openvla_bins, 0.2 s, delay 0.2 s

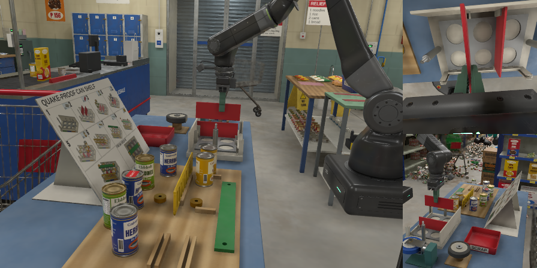R 76 -96 1182, -4 96 29, 11 -28 95, 4. Base. Camera 419, 4 -96 -29

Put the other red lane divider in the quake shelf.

128 129 128 128 128 128 1 128 128 128
